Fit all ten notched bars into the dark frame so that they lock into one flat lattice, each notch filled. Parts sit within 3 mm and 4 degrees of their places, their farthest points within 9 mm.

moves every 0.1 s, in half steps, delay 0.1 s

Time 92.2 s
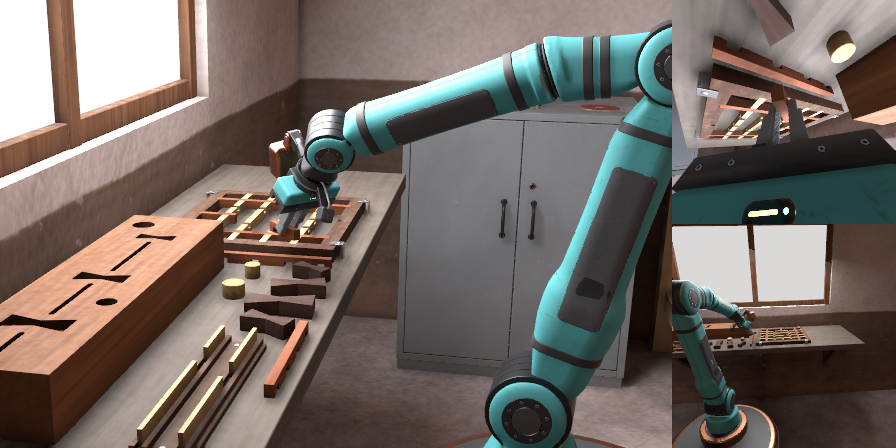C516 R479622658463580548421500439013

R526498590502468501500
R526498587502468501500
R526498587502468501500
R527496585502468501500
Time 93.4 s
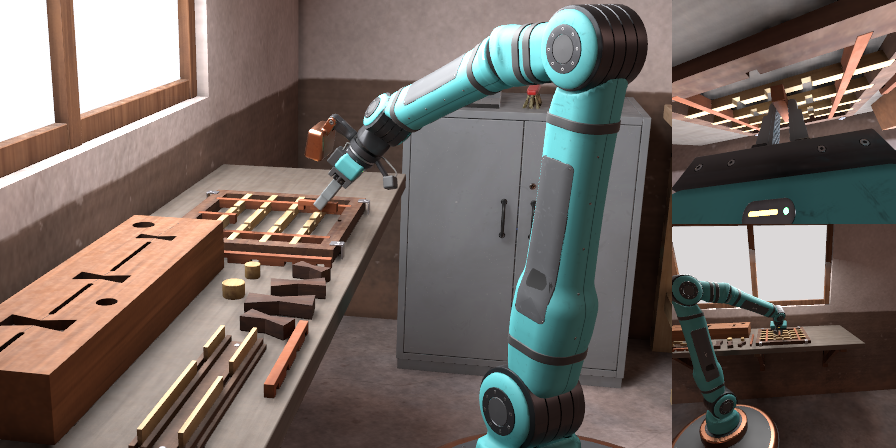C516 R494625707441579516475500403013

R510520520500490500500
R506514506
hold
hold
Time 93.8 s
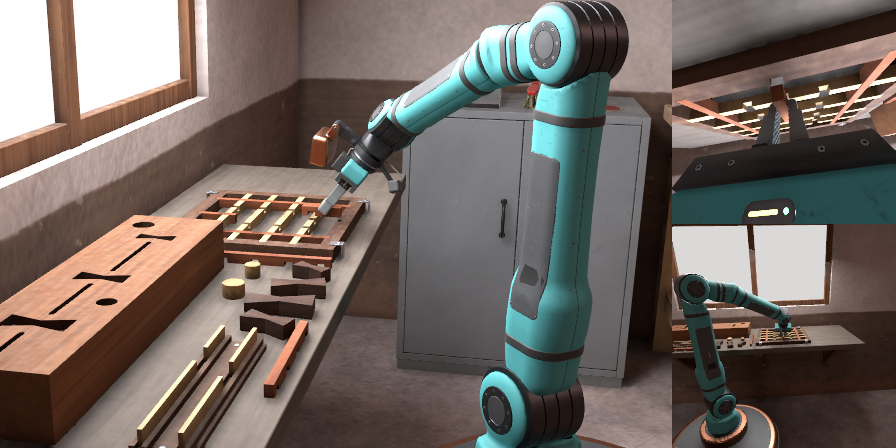C516 R495628712440579512481500402013

hold
hold
hold
R501498497
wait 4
R501498497
hold
hold
R501500497
R501504497
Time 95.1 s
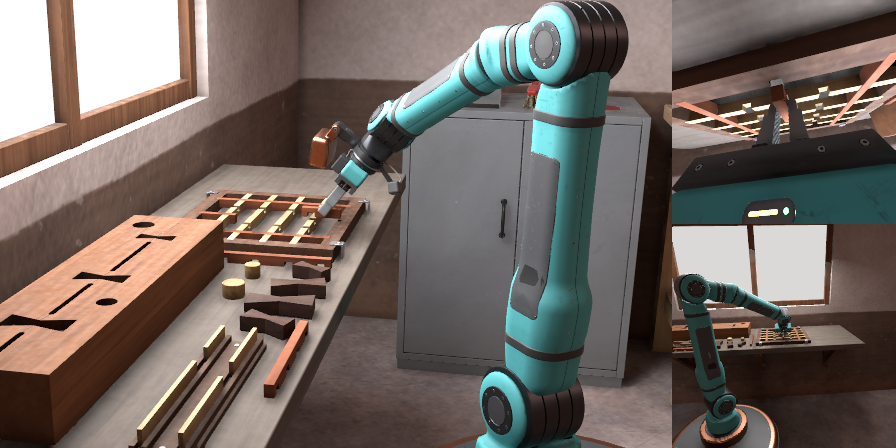C516 R495629711440579512481500402013

R501510497
R502512499
R502514499
R502516499
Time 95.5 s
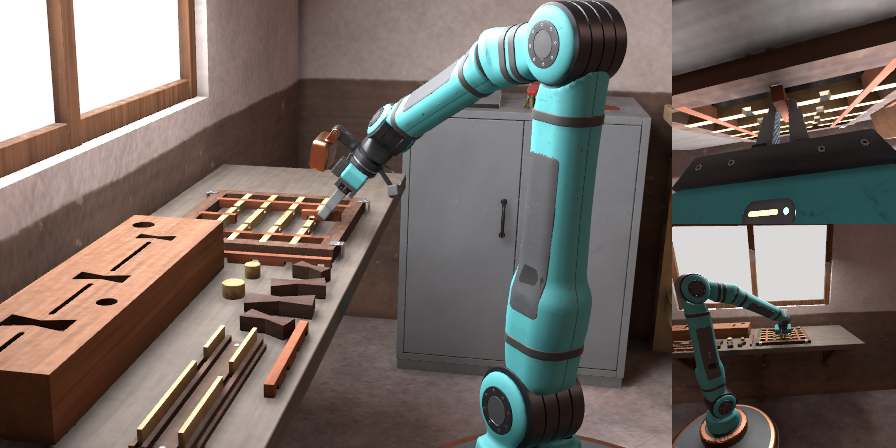C516 R495631711440579512481500402013

R501514497
R501512497
R501514497
R501516497
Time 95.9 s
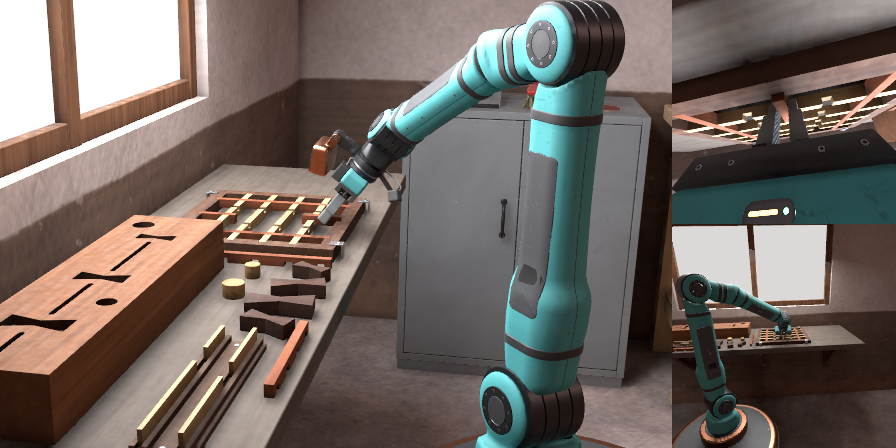C516 R495633711440579512481501402013

R501516497
R499512498
R499508498
R499508498
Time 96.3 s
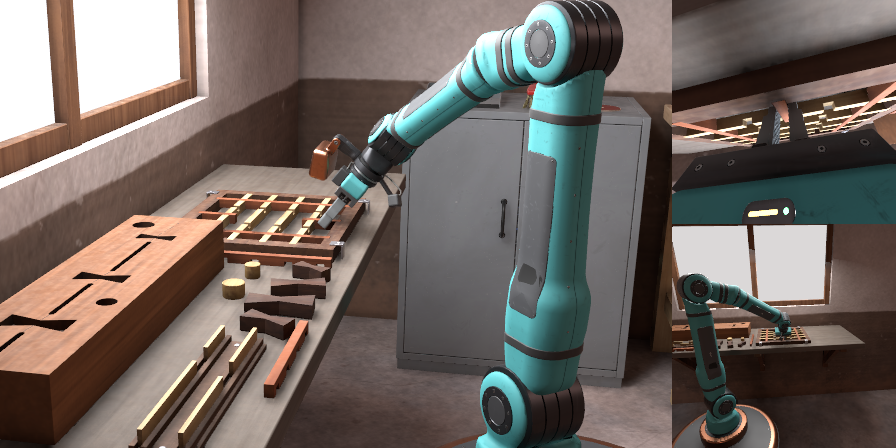C516 R495635711440579512481500402013

R499506498
R499504498
hold
hold
R499504498499498498510
R499504498499498498508
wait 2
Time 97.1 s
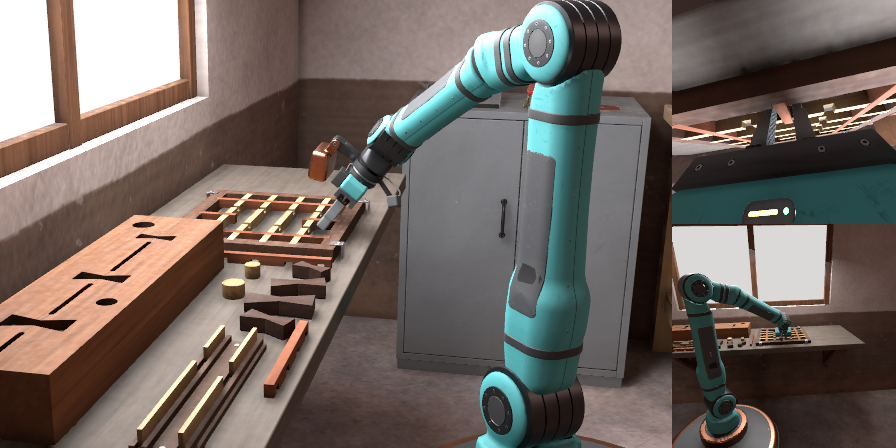C516 R495636711440579511482500402021

R504488499
R502478499
R501460496
R499444492
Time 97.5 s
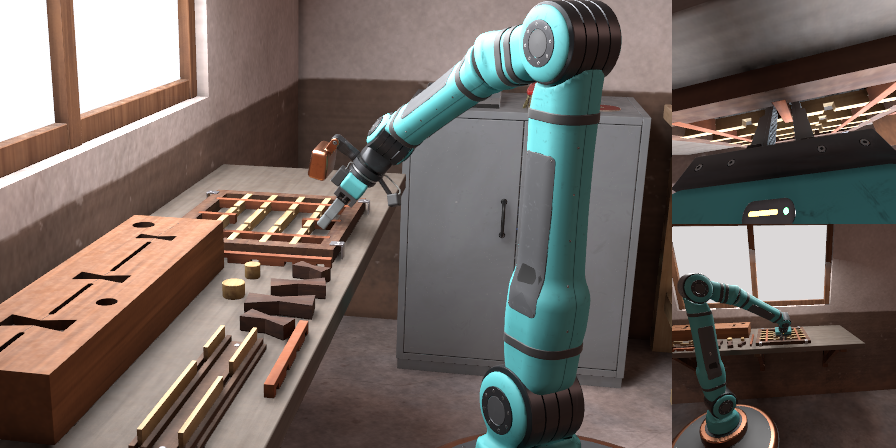C516 R495635711440580511482500402021

R492432475
R481430454
R469442424
R461458403
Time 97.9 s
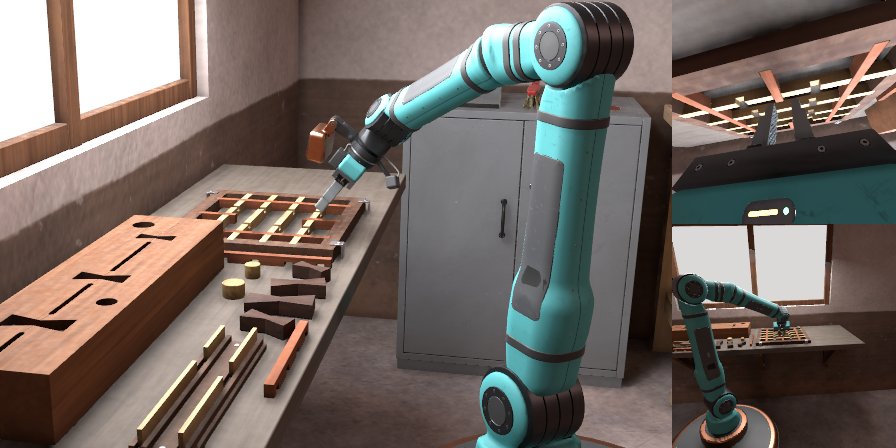C516 R494626709440580511482500402021

R456476388
R451490381
R450496377
R450498378
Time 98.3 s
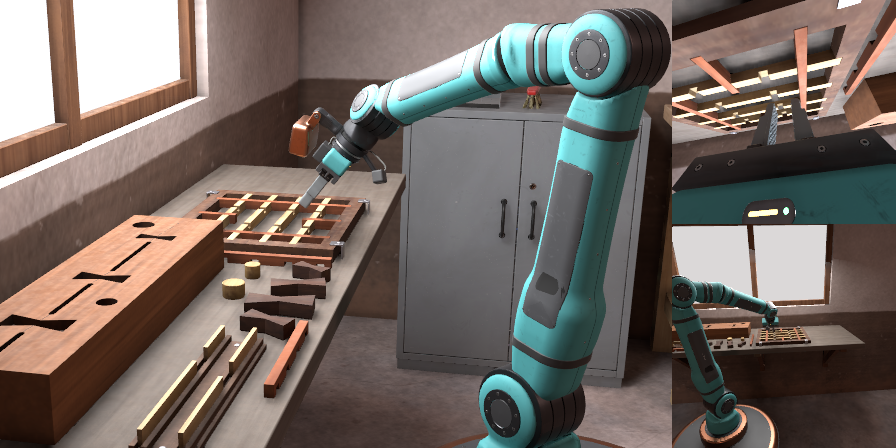C516 R485619688441580512482501402021

R451504381
R453514389
R461528405498498501500
R470538426
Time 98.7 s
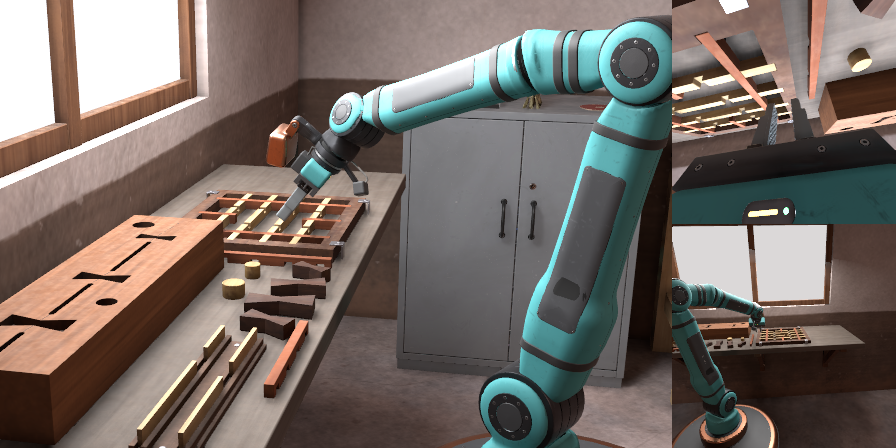C516 R477619669441580512481501402021

R482544451
R490540474
R497532490
R501520497
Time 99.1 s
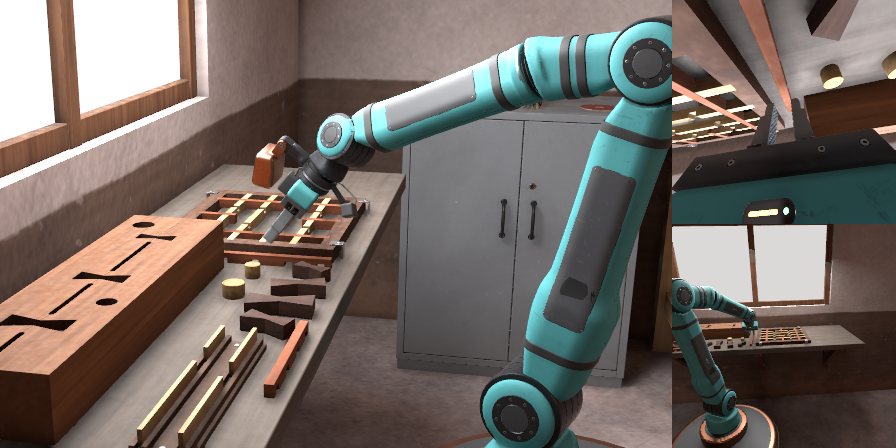C516 R471627656441580511482500402021

R502510499
hold
hold
hold
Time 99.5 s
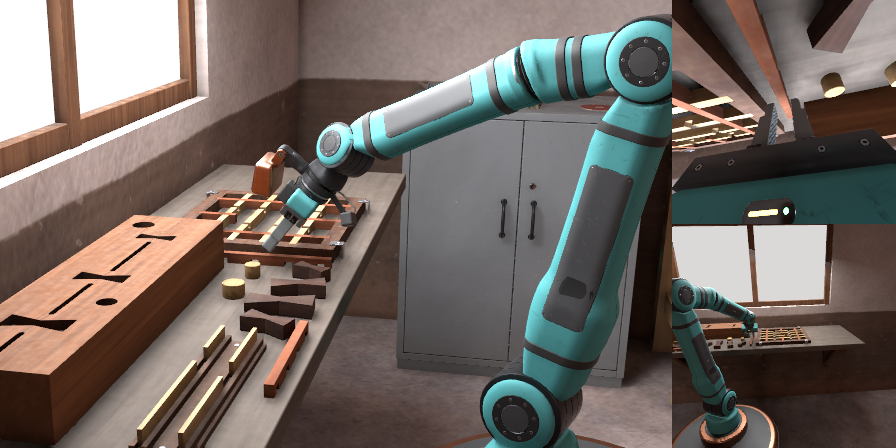C516 R471630656440580511482500402021

hold
hold
hold
R503498501
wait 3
R502508499
R503518501
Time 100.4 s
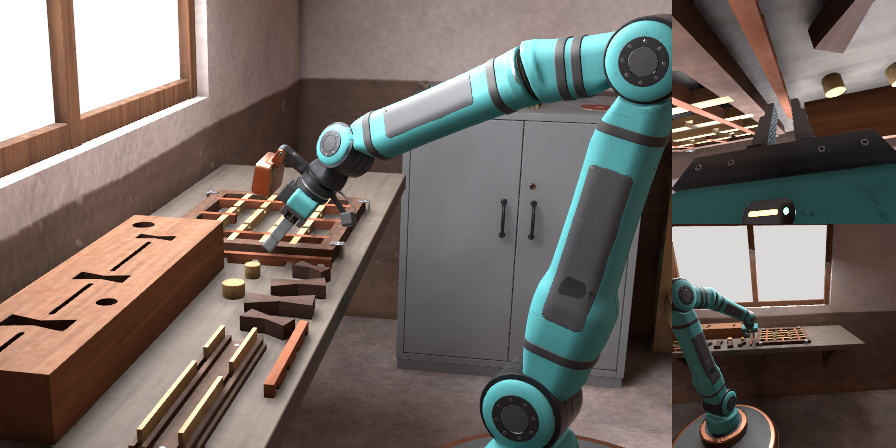C516 R471630656440580511482500402021

R503526501
R503526501
R502520499
R502514499
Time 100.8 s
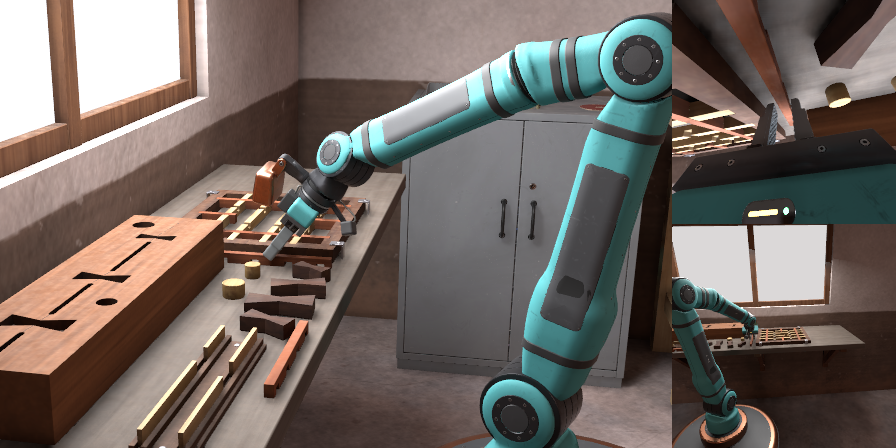C516 R471635656440580511482500402021

R502506499
hold
hold
R502498499500500500479
hold
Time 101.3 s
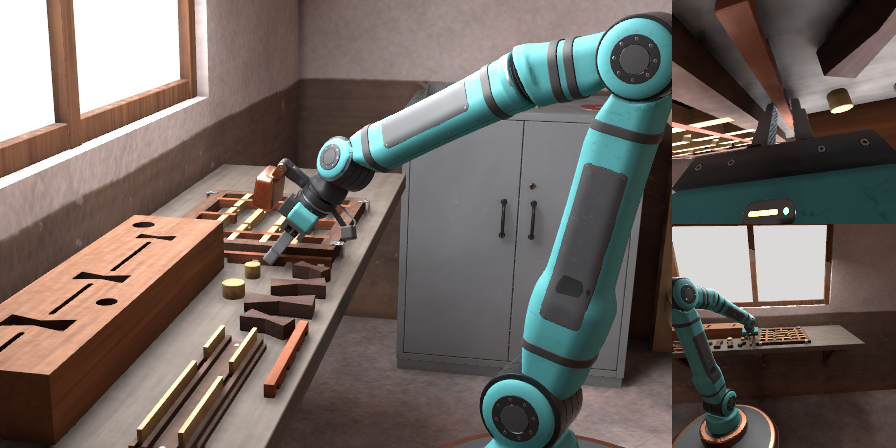C516 R471637656440580511482500402021

hold
hold
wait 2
R502486499
R502474499
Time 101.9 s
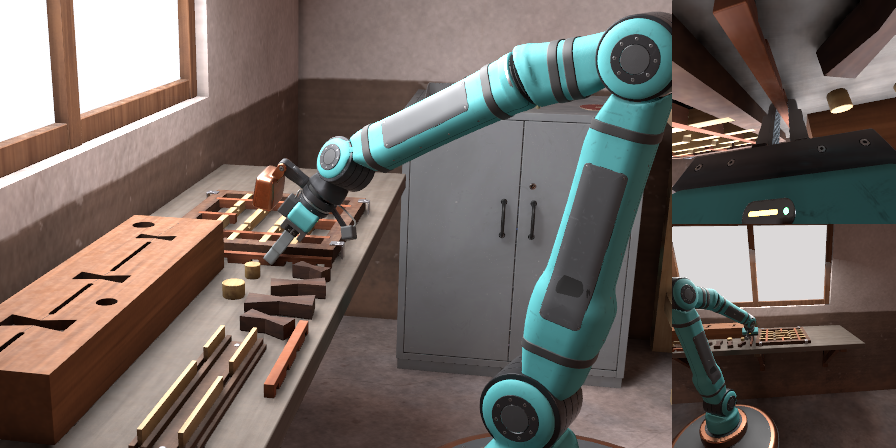C516 R471637656441580511482500402013

R501454502
R499444509
R495442531
R492450553
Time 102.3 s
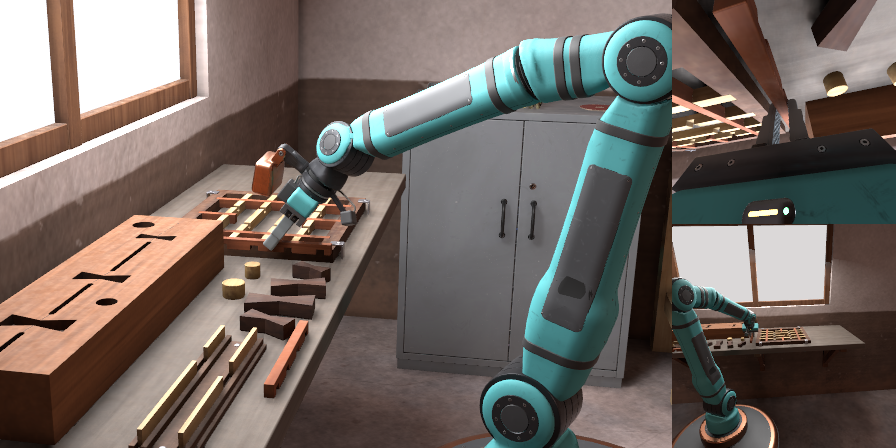C516 R471629657441580511482500402013

R487466579
R484482597
R483494606
R481498608502502499500
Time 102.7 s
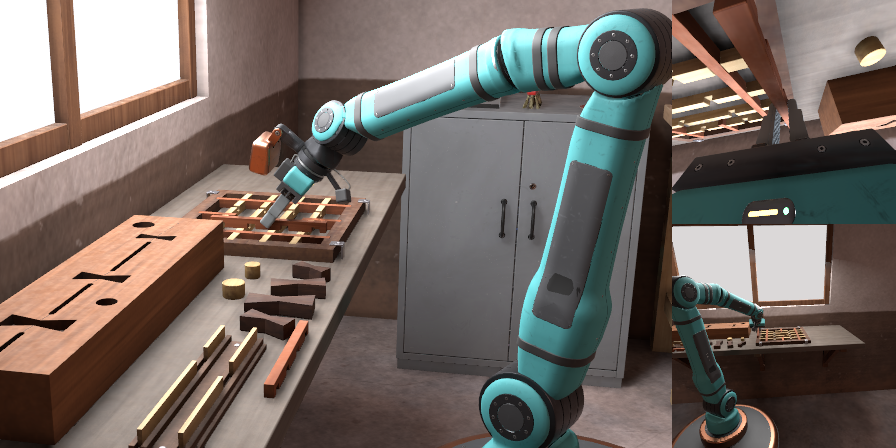C516 R468623672441580510483500402013

R481498608
R483502606
R485510593
R488516575
